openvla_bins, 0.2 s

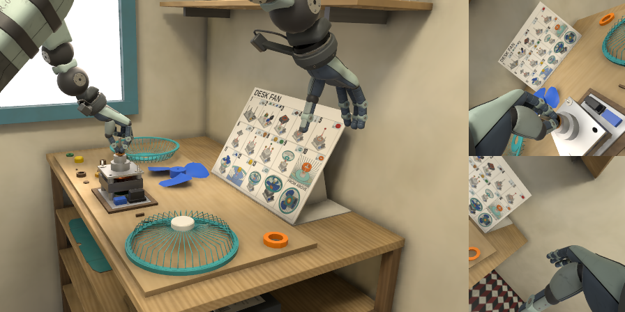R 151 -52 716, -4 95 30, 86 -12 50, 81, tips 13 -10 103, 18 89 104, 3 90 105, -11 90 102. L -292 -19 1131, -2 95 31, -86 14 -49, 0, tips 13 -33 103, 19 -43 104, 5 -46 103, -8 -35 50. Base. Camera 469, 4 -95 -30

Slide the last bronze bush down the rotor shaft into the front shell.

128 128 128 128 128 128 255 128 128 128 128 128 128 128 128 128 128 128 128 128 130 128 128 128 128 3 128 129 129 128 128 128 128 127 128 128 129 130 128 128 128
